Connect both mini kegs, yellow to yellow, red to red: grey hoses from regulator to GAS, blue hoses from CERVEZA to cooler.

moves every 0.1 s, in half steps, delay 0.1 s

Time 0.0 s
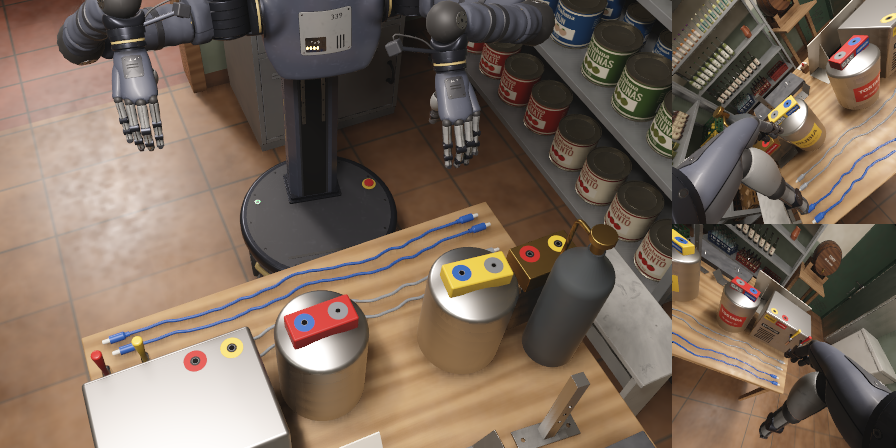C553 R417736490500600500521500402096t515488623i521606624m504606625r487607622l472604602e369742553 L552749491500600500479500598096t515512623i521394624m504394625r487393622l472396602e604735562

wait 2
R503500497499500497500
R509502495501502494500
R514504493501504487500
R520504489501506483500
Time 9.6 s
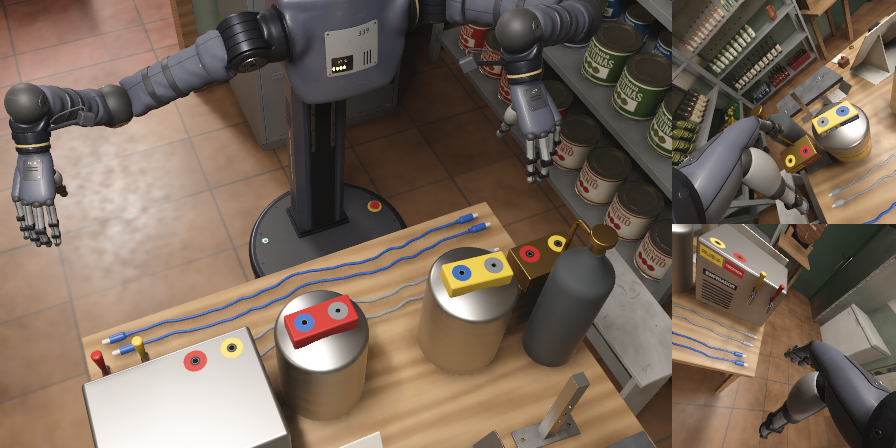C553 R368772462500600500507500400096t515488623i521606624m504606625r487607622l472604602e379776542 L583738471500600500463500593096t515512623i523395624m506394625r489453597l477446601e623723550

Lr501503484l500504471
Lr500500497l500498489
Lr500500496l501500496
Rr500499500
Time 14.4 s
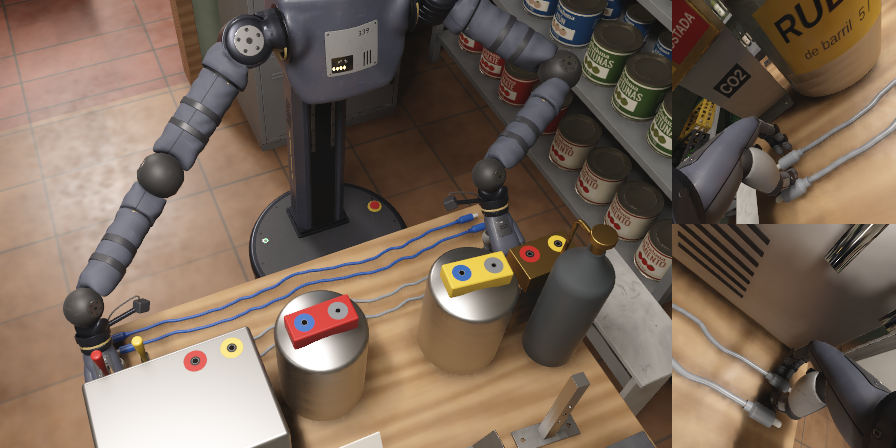C553 R395842400497600499539500408028t515525624i524568625m506569625r490540566l479539559e411781495 L592842481503600501462500593028t515475624i524432625m506431625r490460566l479461560e629771566

hold
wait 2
R499504502
hold
R500506500
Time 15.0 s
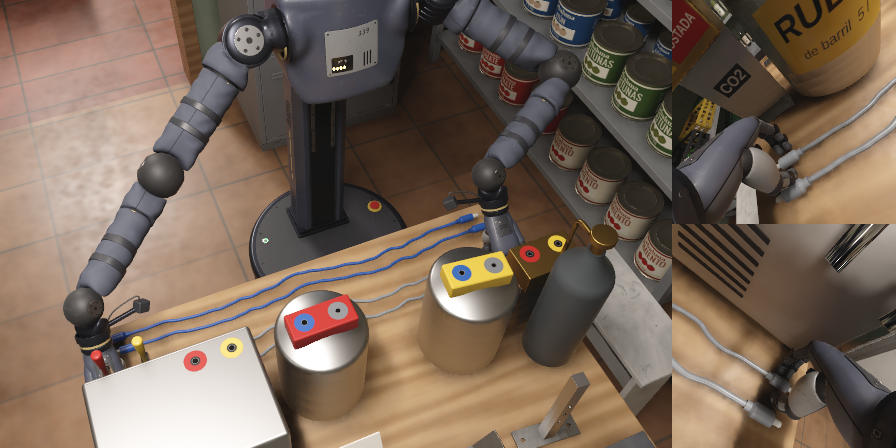C553 R395842401497600499539500408028t515525624i524568625m506569625r490540566l479539559e411781495 L592842482503600501462500593028t515475624i524432625m506431625r490460566l479461560e629771566

R500508500
hold
hold
Rt500505500i500496500m500495500 Lt500495500i500504500m500505500
hold
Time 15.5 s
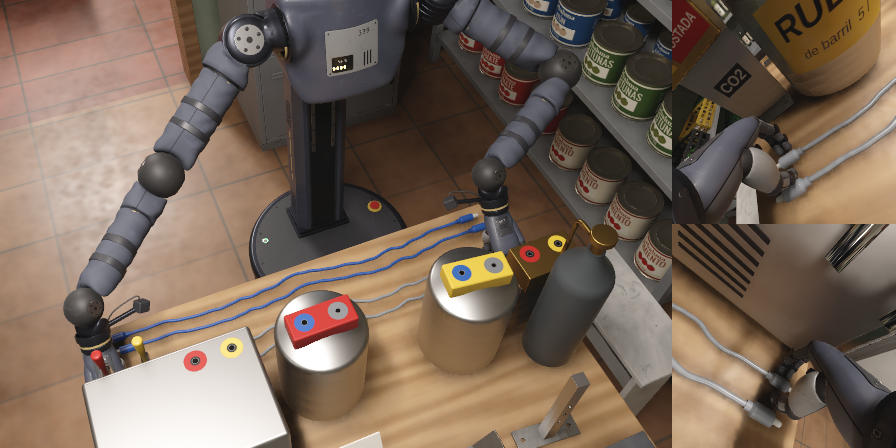C553 R395842400497600499539500408028t515525624i524568625m506569625r490540566l479539559e411780495 L592842482503600501462500593028t515475624i524432625m506431625r490460566l479461560e629771566

Ri500495500m500495500 Lt500495500i500505500m500505500
R500506500t500506500i500495500m500495500 Lt500495500i500505500m500505500
Rt500506500i500495500m500495500 Lt500496500i500505500m500505500
Rt500506500i500495500m500495500 Lt500495500i500505500m500505500
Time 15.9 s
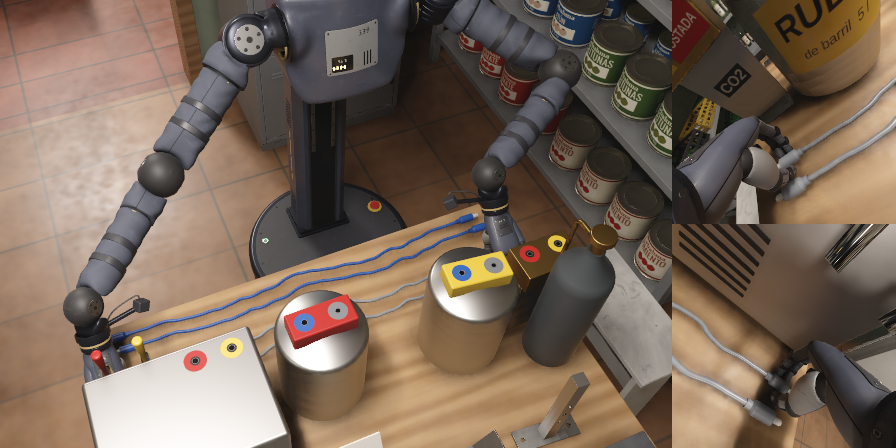C553 R395841401497600499539500408019t515528625i524562625m506562626r490540566l479539559e411780495 L592841482503600501462500593016t515469625i524438625m506438626r490460566l479461560e629771566

Rt500508499i500495500m500495500 Lt500492498i499503499m500504498
Rt500505499i500499500m500499500 Lt502477491i498510496m500510495r500499498l500500498
Rt501520494i499493497m500493496r500501499l500500499 Lt504464483i497516493m499516491r500500497
Rt503533486i497486494m499486492r500500497l500500497 Lt505463480i497518492m499518490l501500497
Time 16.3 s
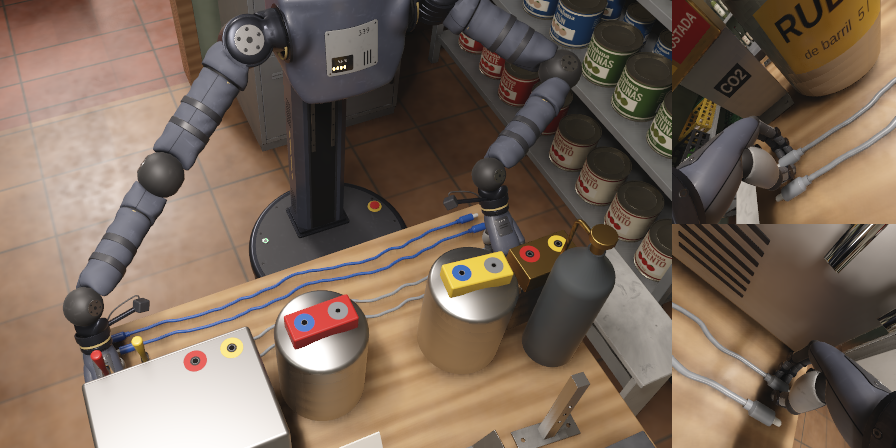C553 R395841401497600499539500408015t515529626i524560626m506559626r490540566l479539559e411780495 L592841482503600501462500593013t515468625i523439625m506440625r490460565l479461559e629771566

Rt505541480i496481492m499482490l501500497 L499502497t504463481i497519492m499519490r500500497l501499497
Rr500500497 Li497520492r500500497
Rm499482490r500500497l501501498 Li498519492r500500497l500500498
R503508499l500500498 L500502500r500500497l500500498
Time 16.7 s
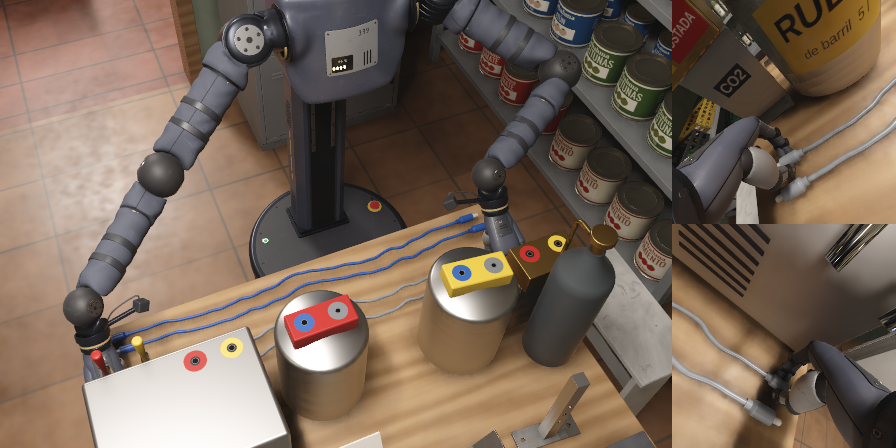C553 R395842401497600499539500408011t515532625i522559625m508558625r490540562l479539556e411781495 L592842482503600501462500593011t515467624i523441625m511440625r490460561l479460555e629771566

Ri499480491r500500497l500500498
Ri499480491m504484491r500501497l500500498 Lt505462481i495516493m494519490r500499497l500499498
hold
R503506499t503538481i494482492m502483491r500501498l500501498 L500504500
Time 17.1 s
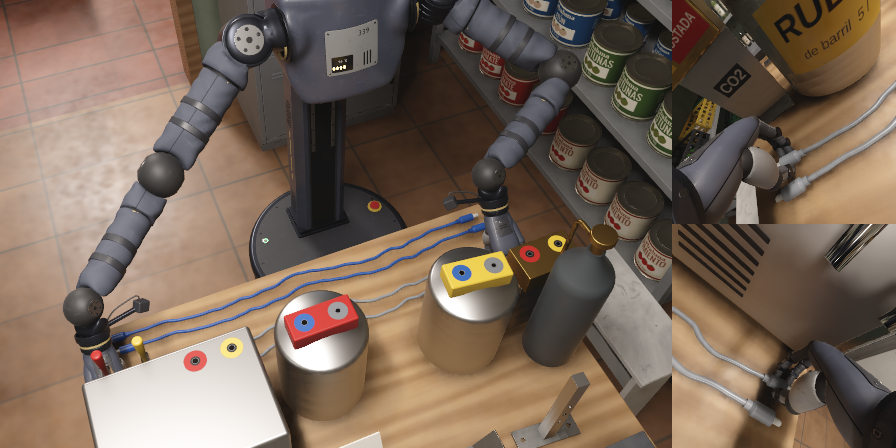C553 R395842401497600499539500408010t517533625i525558625m506558625r490540559l479539553e411780495 L592842482503600501462500593011t515467624i524441625m507440625r490460558l478460553e629771566

R502506501 Li497518493r500499499l500499499
hold
Rr500501499l500501499
Li499519492m501518491r500499499l500499499
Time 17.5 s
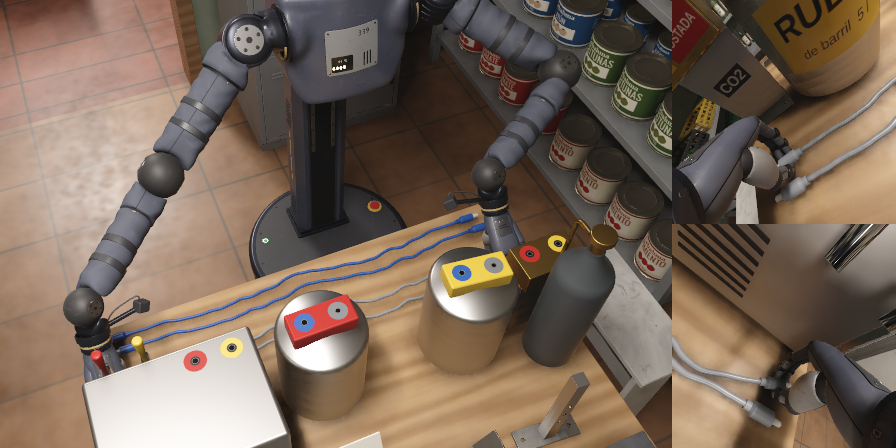C553 R395842400497600499539500408011t517533625i526557625m510559625r490541557l478540552e411781495 L592842482502600501462500593011t515467624i522440625m504441625r490459557l478459552e629771566

hold
Rt503539480m495480490r500501499l500501499
Li496517493m495519490r499499500
R501502503 L497498501499500502500
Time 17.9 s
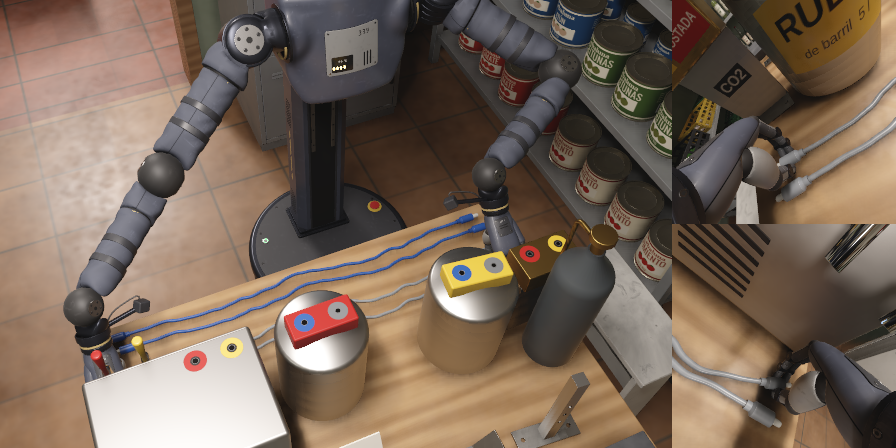C553 R395842400497600498539500408011t516533625i526557625m510559625r490542556l478542551e411781495 L592842482503600501462500592011t516467624i525441625m511440625r490458556l478458551e629771566

R497490512501502498500 L495476506495496502500
R495476526500502496500 L492450512490492502500
R496460542497504492500t503532486i495487495m496483492r499501499 L493432515480488504500
R505454557494508489500t503529488i496489496m496485493 L493428515473484507500
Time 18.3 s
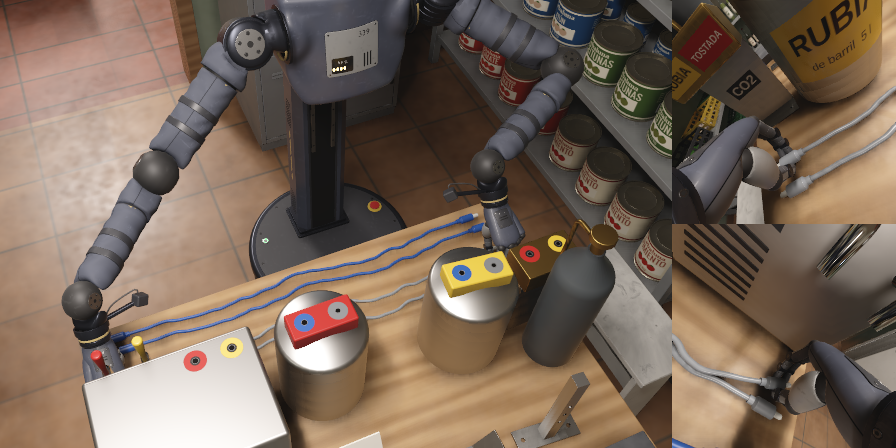C553 R395838404499600499538499407011t516533625i526557625m510559625r490542556l478542550e407783500 L591835483501600496458504591011t516467624i523441625m510440625r490457556l478458551e631770569

R517456565491510485500t503531487i496487495m496484492 L497434512470482508500
R528460565492510483500t503534484i497484493m496482491 L499444506470480508500e508498526
R536464560493512481500t503537482i496482492m497481490 L498454504473480507500e505500518
R544468557491512481500t503538481i496481492 L499456502473480507500t506462480i498517493m495520489e502504514
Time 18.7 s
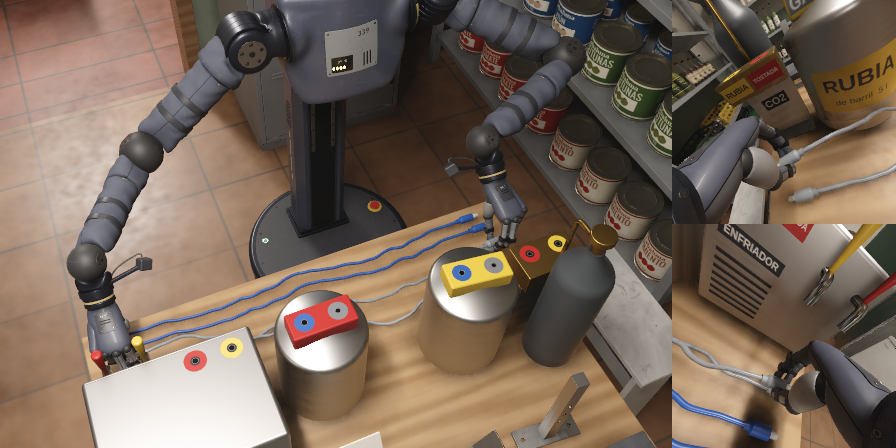C553 R399829417509599492529490405010t517533625i525559625m503557624r490543555l478542550e395790519 L590821484497596473445521581011t516467624i523441625m510440625r490457556l478458551e634769576

R550468555490512482500m501483491 L499458502472480509500
R553468552492512483500 L501460503472478509500
R556466547494512484500t504535484i495484493m495484492 L501462503472478509500
R557468543494512484500t507536482i494484493m496483491 L498462499473478507500m497519490
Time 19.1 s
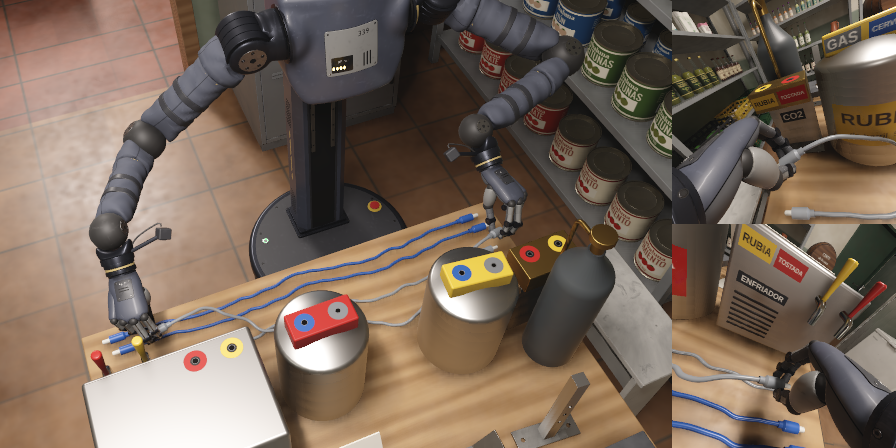C553 R410822429520597484518480404009t512534624i526557625m509558625r490543555l478542550e393797535 L590811484497588453432532566011t516467624i523440625m508440625r490457556l478458551e634771579

R559468540494512484500t510537481i494483492m497481490 L499462497474478508500
R560466538496512485500t511537481 L499464497474478510500
R563464535495512487500t511534484i496484493m497483491 L499464497474476510500t504462481m494520489e490514482
R565464531497512488500t510527489i497486494m499486493 L498464499475476511500
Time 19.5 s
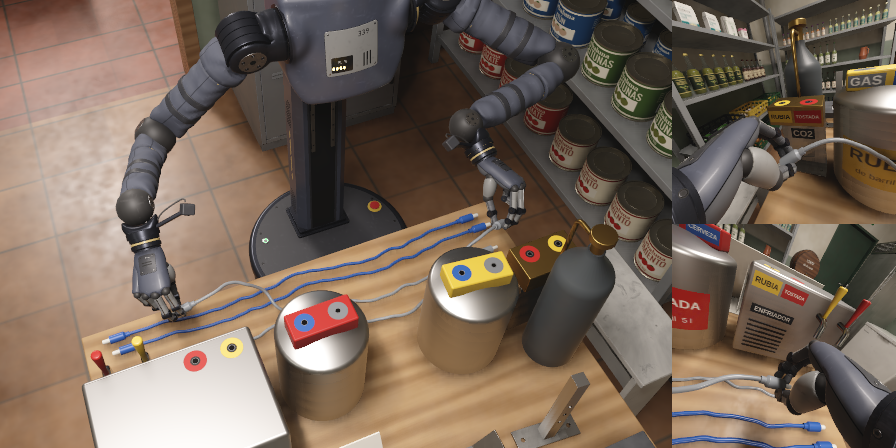C553 R424814437529593477507474404009t512534624i524558625m506558625r490543555l478542550e397803545 L590803483500577436420538546011t517467624i524440625m510441625r490457556l478458551e632775578

R565462527496512489500 L499464497475476511500
R565462525496512489500 L500466496475476511500
R565462525496512489500m499488494 L498464495476476509500
R564460522498510490500 L498464495478474510500
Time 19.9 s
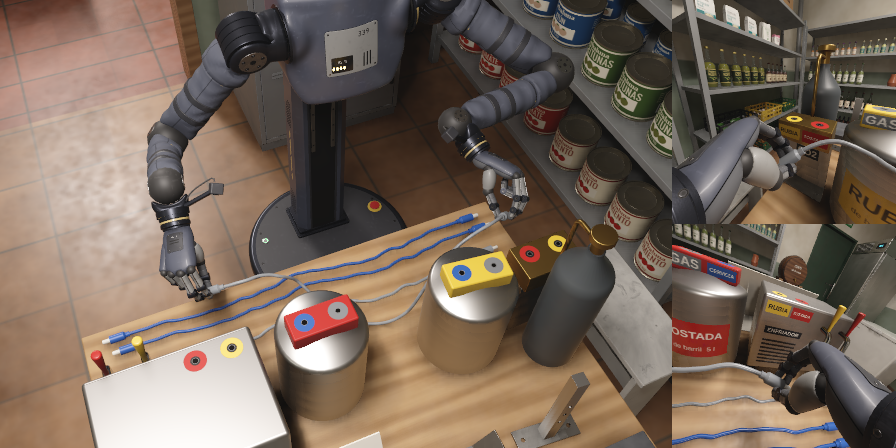C553 R438806443534589471495471405010t517533624i523560626m506556625r490543555l478542550e403808547 L590794482507564424410537523011t517467624i523440625m509440625r490457556l478458551e629779573

R566458519498510490500 L498466495477474512500
R565458516498510490500 L499466493477474512500
R566458514500510491500t502527489m498490495 L499466493477474512500
R565458512499510493500t501531486i497482492m498489494e543514453 L500466491478474514500
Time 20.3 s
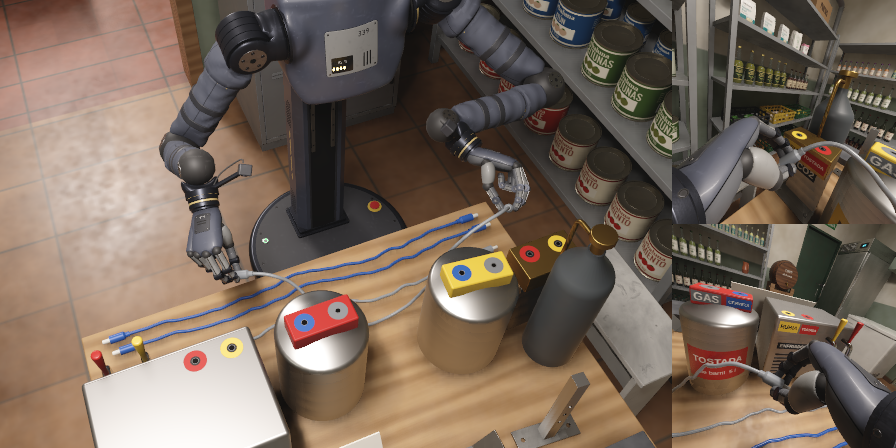C553 R452796446537586466485470406009t519533624i523560626m507555624r490543555l478542550e409813544 L590786481518552416405531499011t516467624i523440625m509440625r490457556l478458551e623784566

R564456509499512493500m499489495 L499466488478476514500e456536467
R566454505500512491500i498481492m500490495 L499468487477476512500e431568478
R567454502500510491500t502532486 L501472487477474512500e418578483
R564456498499510493500t502532485m499489494 L504474486479472512500e418562478
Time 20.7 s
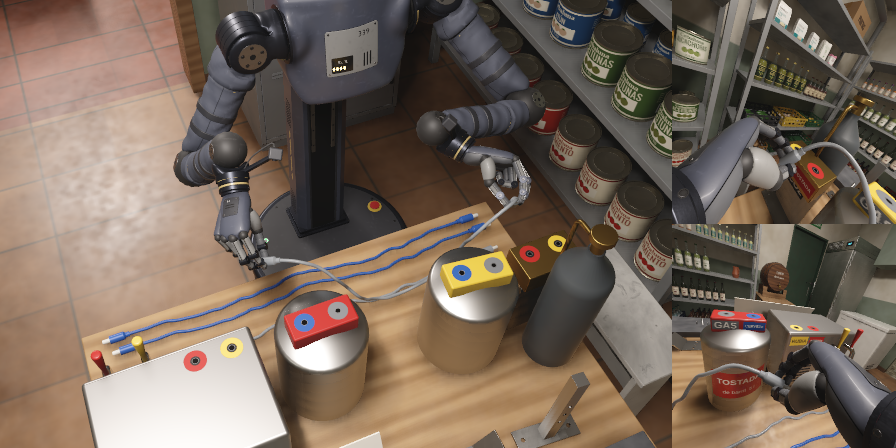C553 R467787448539584462475470408009t518533624i524560625m506556624r490543555l478542550e419815532 L591779478529540413405519477011t516467624i523440625m509440625r490457556l478458551e613793559

R561458490499512493500m499488494 L506478483479474512500e426540473
R555462485498512490500t502533485 L506482481477476512500e437526474
R540474483498510490500t503534484m499487494 L506488481478478510500e444522477
R523486484499508493500 L505494485484484506500e450518484
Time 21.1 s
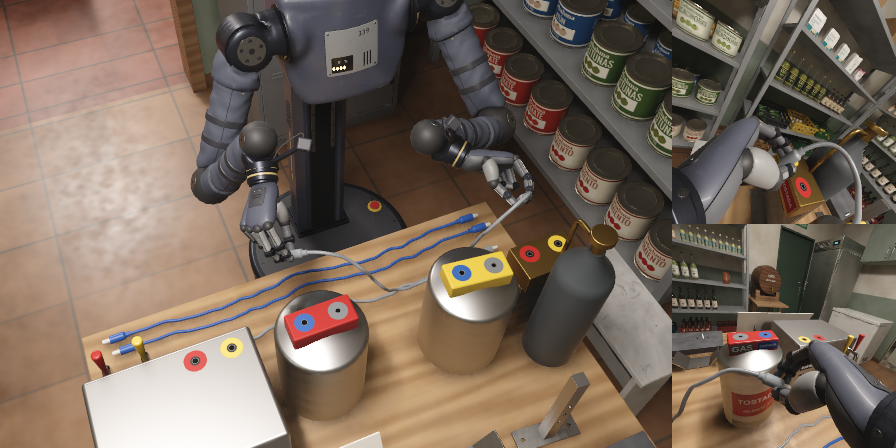C553 R479778445541581457466470411009t517533624i525559625m507557624r490543555l478542550e431813517 L593774474542530414410505458011t516467624i523440625m509440625r490457556l478458551e597803554

R509496489t503535483i495481492m498485493 L502498490490490502500e464514493
R502498495499502497500t504536483m497485492 L502498495495494502500i498516494e477510496
Rt504536482i496480491 L501500498497498501500
Rt503532485i497481492m498487493 L500500500
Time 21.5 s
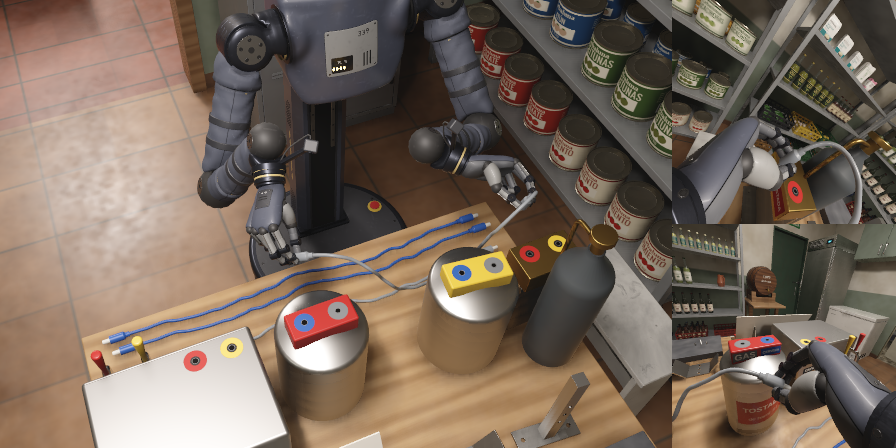C553 R481777443541580456462471412009t516534624i523560625m505556625r490543555l478542550e435813514 L593773472547526416413500451011t516467624i524440625m509440625r490457556l478458551e589806552

Rt503531486i496482493m501489495
Rt504532485m501488494
Rt504533485i496481492m500487494
R500500500
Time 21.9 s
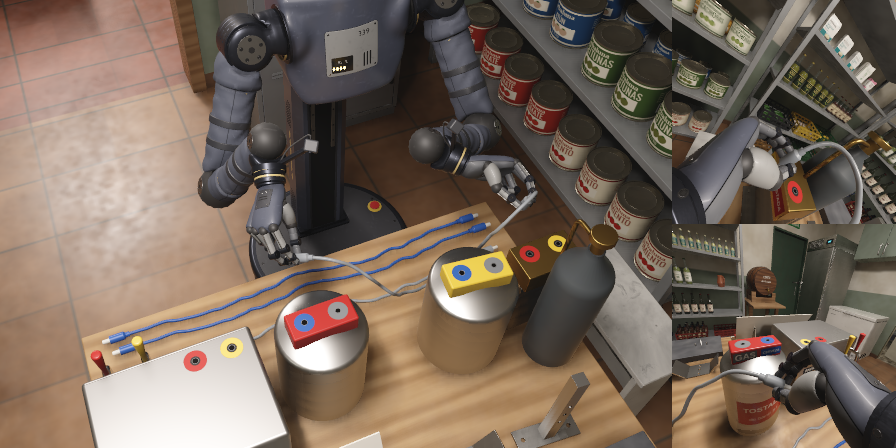C553 R481777443541580456462471412009t516534624i523560626m505557625r490543555l478542550e435813514 L594773472547526416413500451011t516467624i525440625m509440625r489457556l478458551e588806552

Rt504534484i497479491m500487493
Rm500486493
Rt504535483i497479490
L501504492496500498500
Rt504536482i496479490m500485492 L504510477489500495500
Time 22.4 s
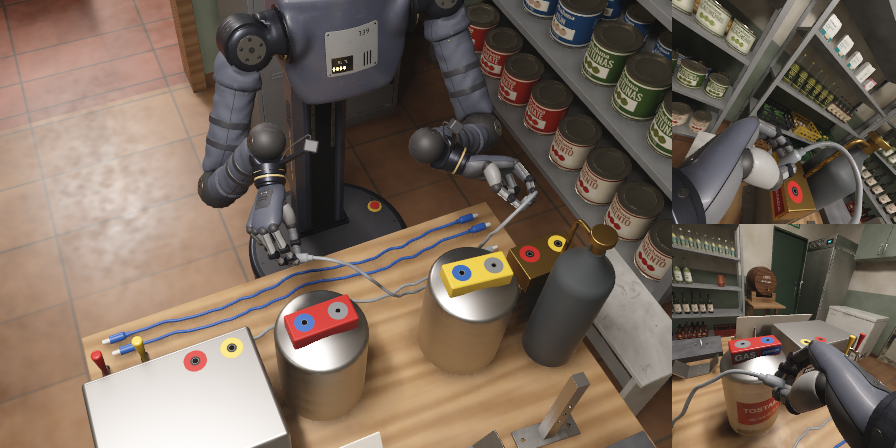C553 R482777443541580456462471412009t516534624i524559626m505557625r490543555l478542550e435813514 L594773472547526416413500451011t516467624i525440625m509440625r489457556l478458551e588806552

Rt505537482 L506514461484500491500
L510516448481500489500
L510518443479500488500
L510524443477500488500t506462481i496515494e497492488
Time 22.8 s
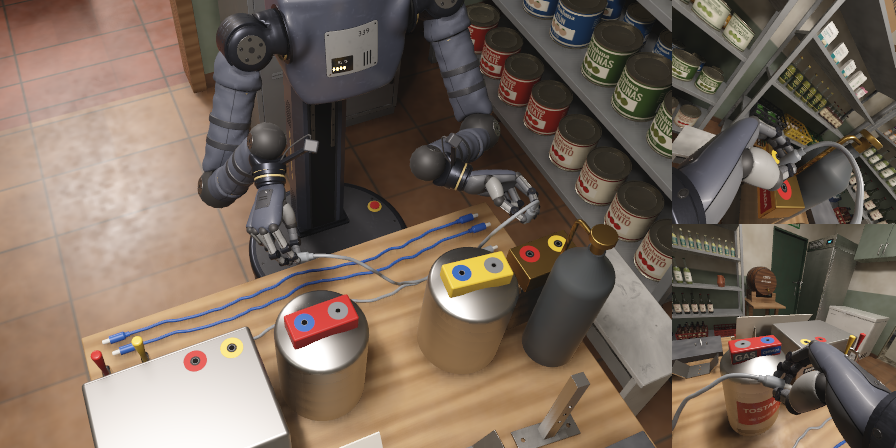C553 R482777443541580456462471412009t515534624i526558625m506557625r490543555l478542550e435813514 L595775464549514414413500451011t516467624i525440625m509440625r489457556l478458551e587806552

L509526456481500489500
L505526474486502492500
L500520489492502494500
L501514498
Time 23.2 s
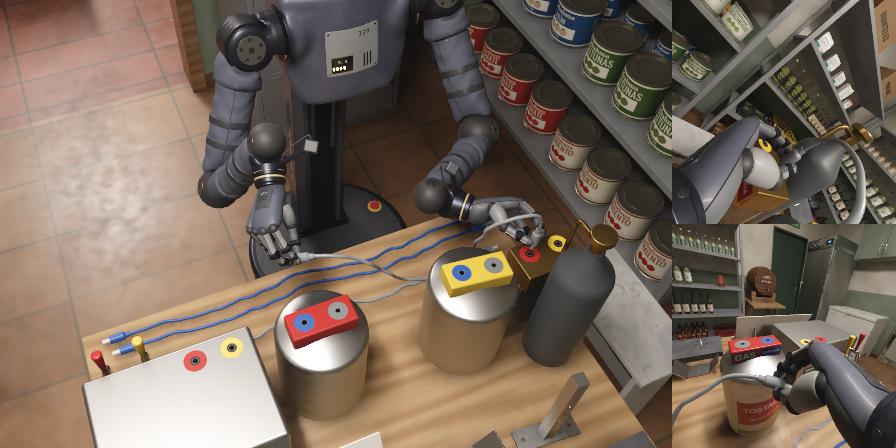C553 R482777443541580456462471412009t515534624i526558625m506557625r490543555l478542550e435813514 L597780454549497413413500451011t517467624i524440625m509440625r489457556l478458551e586805550

L500506500
R500500500500502500500
hold
hold
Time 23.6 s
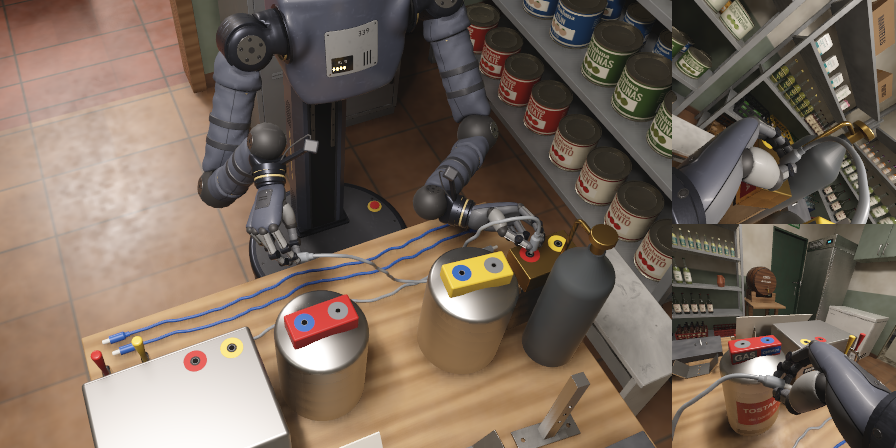C553 R481777443541580455462471412009t515534624i526558625m506557625r490543555l478542550e435813514 L597782454549496413413501451011t517467624i524440625m509440625r489457556l478458551e586806550

Rt507537481m499484491 L500500500
L501506503
L500510504
L501512503
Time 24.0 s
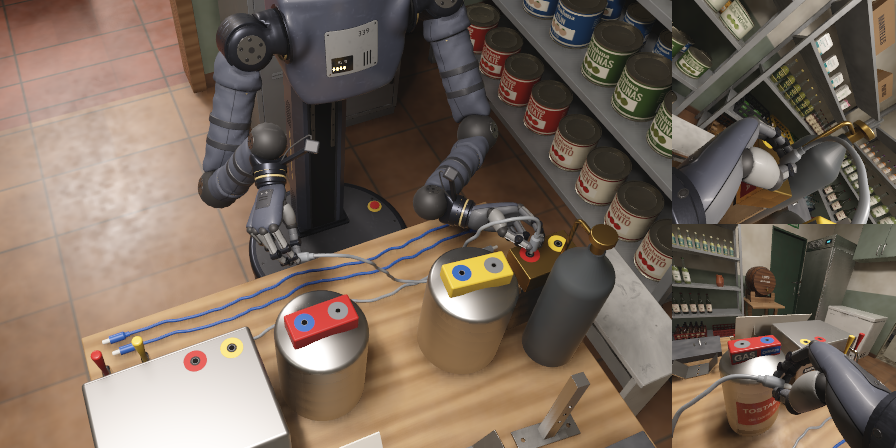C553 R481777443541580455461471413009t516534624i526558625m509557625r490543555l478542550e435813514 L597783454549496413413500451011t517467624i524440625m509440625r489457556l478458551e586806551

Rt505534484i494481491m496485492 L502512501
Rt504527489i495484493m496488494 L502512501
Rt505527489m497489495 L501512503
L499512502
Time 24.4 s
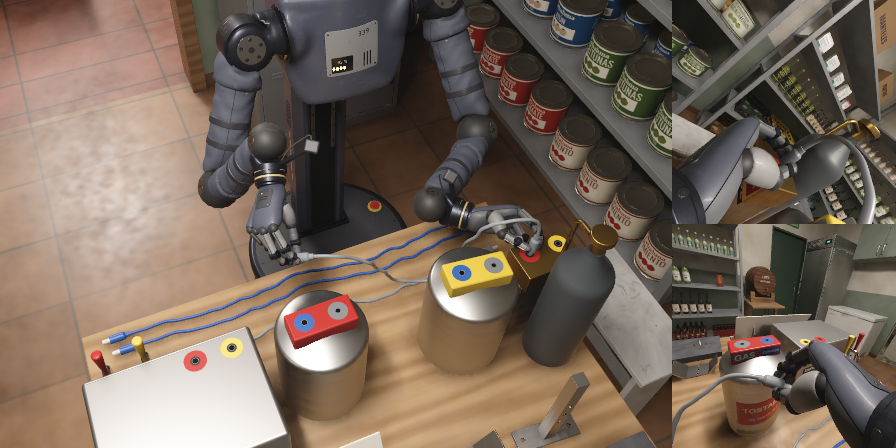C553 R481777443541580455461471413009t515533624i525558625m506557625r490543555l478542550e435813514 L597785455548495413413501451011t518466624i524439625m509441625r490457556l478458551e586807552

Rt506528488i495484493 L498510499t502463481i497517493
L497510497
Rt506529487i495483492m500488494 L498510495
Rt505530487i496481491 L501512494
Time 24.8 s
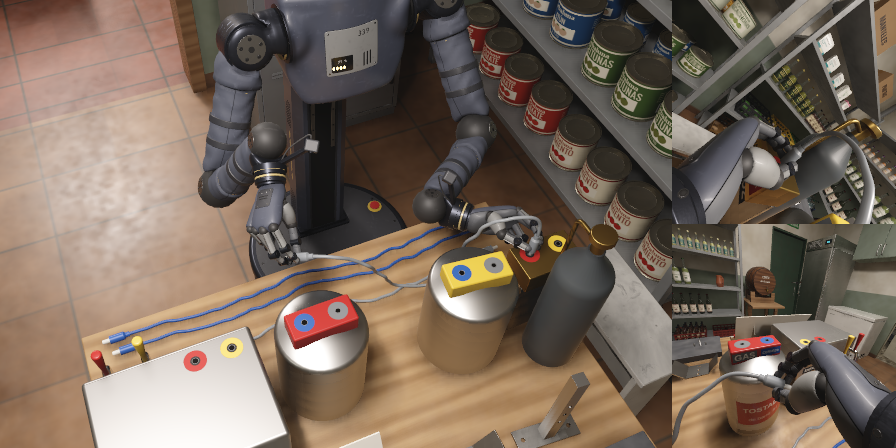C553 R481777443541580455461471413010t516533624i524559625m505557625r490543555l478542550e435813514 L597786455549495413413501451011t520466624i524439626m509440625r489457556l478458551e586807552

L502512495
Rt504531487 Lt500464481i497518493
Rt504527489i499482493m499491496 L501510498
hold
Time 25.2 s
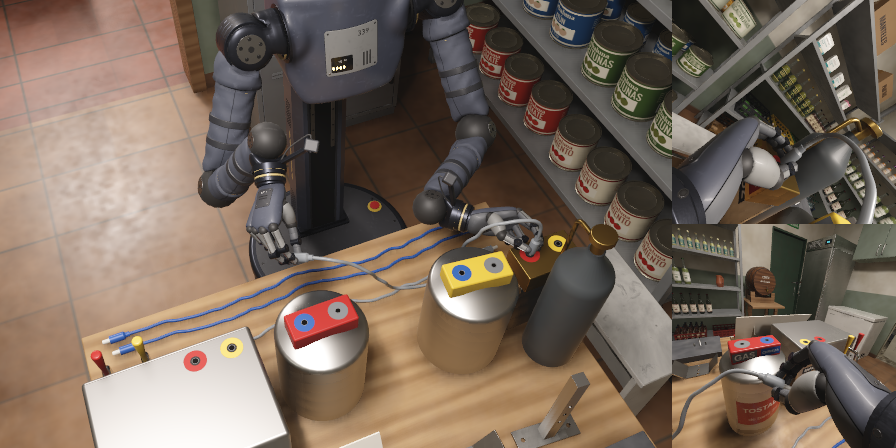C553 R481777443541580455461471413009t517533624i521560625m506556624r490543555l478542550e435813514 L597786454549495413413501451011t519466624i524439626m509440625r489457556l478458551e586807552

L501508498
hold
Rt503528489
Lt500473489i498512496m496515493
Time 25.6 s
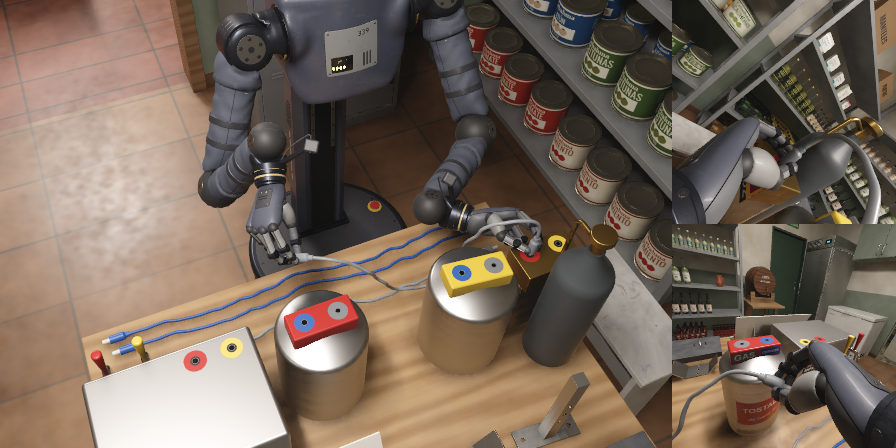C553 R481777443541580455461471413010t517533624i523559625m505556625r490543555l478542550e435813514 L597787454548495413413501451011t519466624i525439625m509440625r489457556l478458551e586807552

Rt503529487i497481491m500490495 L500500500t500492498i499504499m499504498
L500496500t500501500i500499500m501499500
Rt503531487m500489495 Lt500502500i500498500m501498500
Rt504532486 L500496500t500502500i500496500m501497500
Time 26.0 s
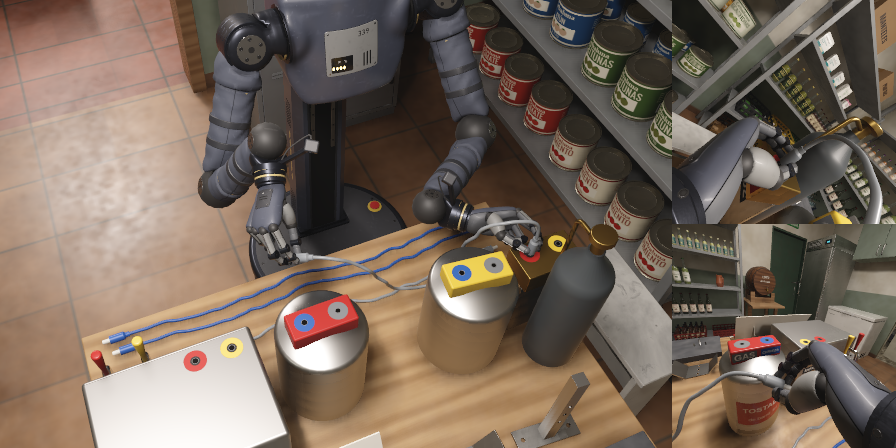C553 R481777443541580455461471413010t516533625i524558625m505557625r490543555l478542550e435813514 L597786454548496413413501452014t518468625i525438626m508439625r489457556l478458551e586807552

Rt504533485m500488494 L500492500506500505500t500504500i500495500m501496500
Ri496481492 L502490501516502509500t499505500i499497500m499496500r500502504l500500503
Rt505534484i496481491m500487493 L500486500523502512500t498503500i499499500r500501504l501502505
L500482500529502513500t497501500i499501500m498499500r500502507l501503506
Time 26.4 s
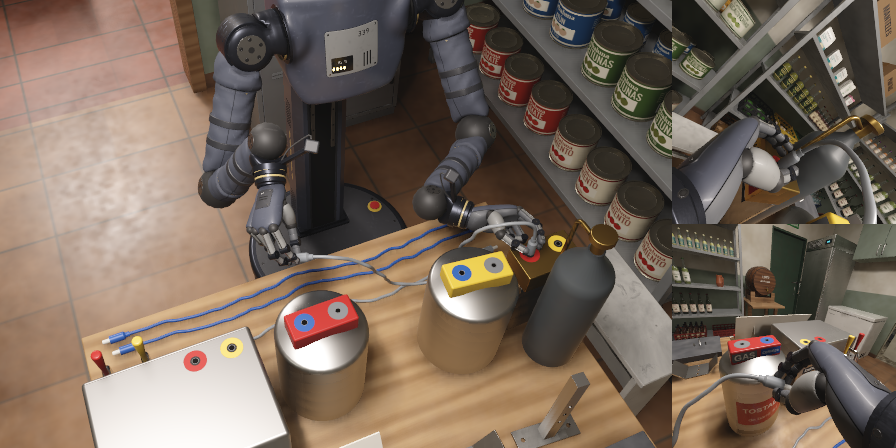C553 R481777443541580455461471413009t515533624i524558625m505557625r490543555l478542550e435813514 L597785454548502412412500452023t518472625i525433626m509435625r490458557l478458552e585807551

Rt505535483i497480490 L501480498531502514500t498499500l501501503
Ri497479490m500486493 L501480498530504516500m499500500r500501505l500500502e502480477
Rt506537482 L501480498530504516500r500500502l500500502
Ri494481491m499484492 L501482498532502517500r500500502l501501503
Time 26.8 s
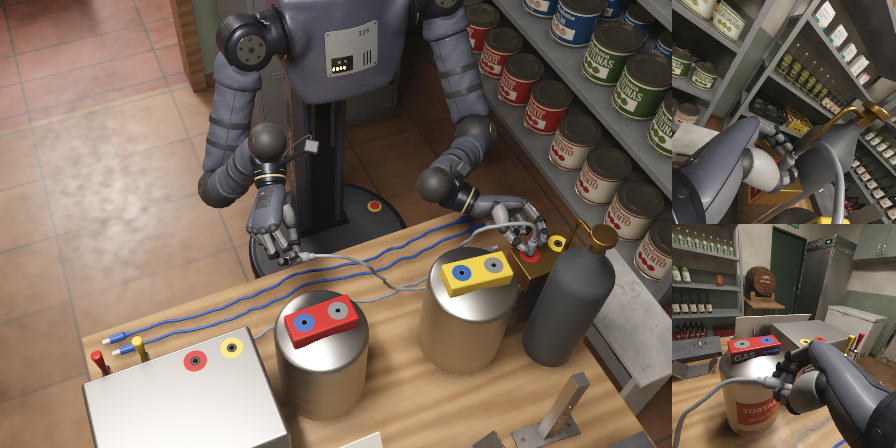C553 R481777443541580455461471413009t513533624i526557624m506558625r490543555l478542550e435813514 L597782454545527415411501454024t516473625i524434626m507434625r490460564l478460557e585804548

Rt509538481 L502482496532502517500l501500501
Rt507531487i503483493m500490495 L500482496530504516500l501500501
Rt505528489i504484494m502493497 L500486496530504516500
Rt502528488 L502486496530502516500
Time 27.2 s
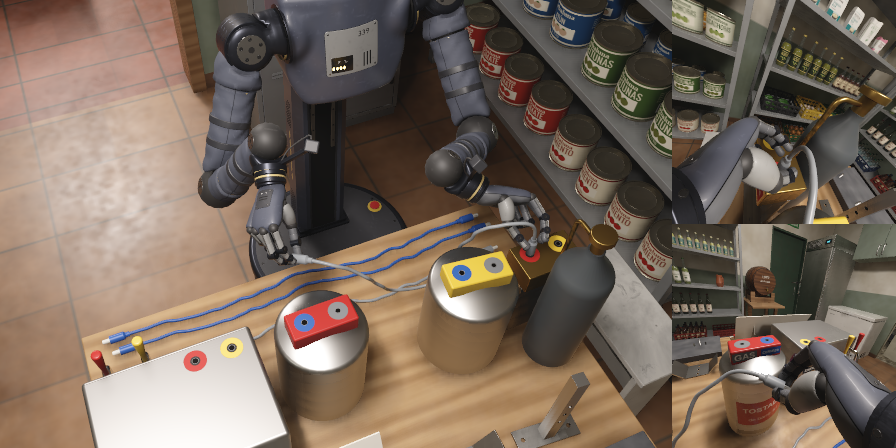C553 R481777443541580455461471413009t516533625i519559625m504555624r490543555l478542550e435813514 L597779454538551423410501457023t516472625i524434626m507434625r490460566l479460559e584799541

L502488496530502516500
Rm499489494 L502490496530504516500e475476469
L502494496526504511500e459488475
Rt506529488i497484493m499486493 L501498498520502509500e458492481
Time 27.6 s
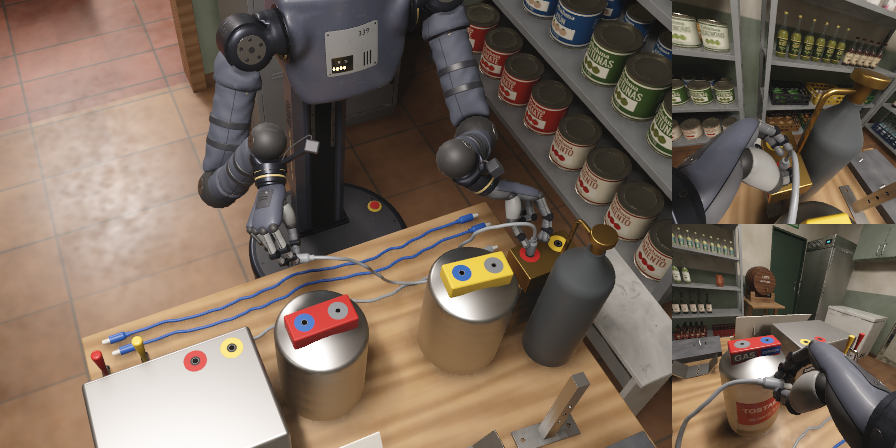C553 R482777443541580455461471413009t514534624i524558625m506558626r490543555l478542550e436813514 L597778453529571436409500459023t516472625i524434626m507434625r490460566l479461560e580792534

Rt506530487 L500500500511500505500
Rm499486493 L500500500505500502500e485498495
Rt506531486 L502500501
Rt506532485i496483492m499485492
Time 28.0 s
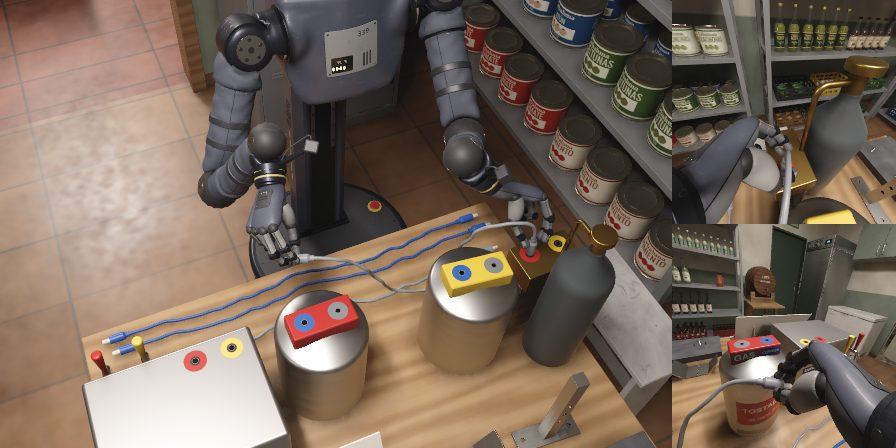C553 R481777443541580455461471413009t514534624i524557625m506558626r490543555l478542550e435813514 L596778453525579444408500460023t516472625i524434626m507434625r490460566l479461560e574791531

hold
Rt507533485
Rt507534484i496482492m498484491
hold
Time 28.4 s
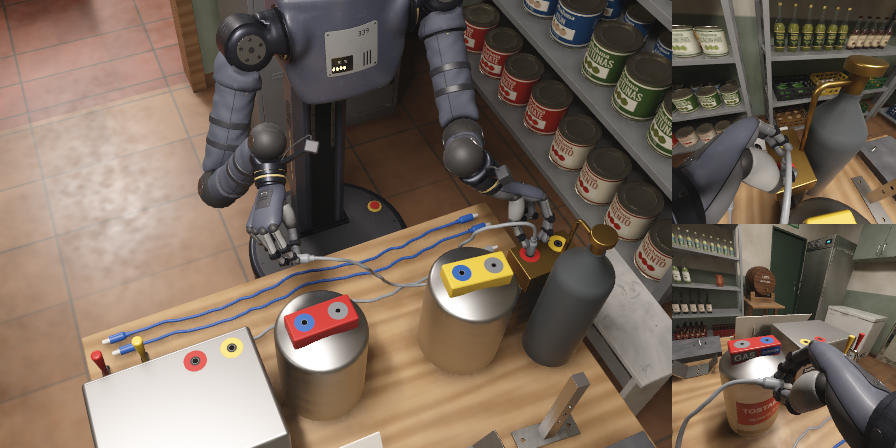C553 R481777443541580455461471413009t514534624i524557624m507558626r490543555l478542550e435813514 L596778453525579444408500460023t516472625i524434626m507434625r490460566l479461560e573791531

Rt507535483m499483491
Rt506534483i494485493m501481490 Lt499494500i500506500m500505500
Rt502531483i496492497 L497502501
Rt502532483m498479489 L496504500t500494500i499506500m500506500
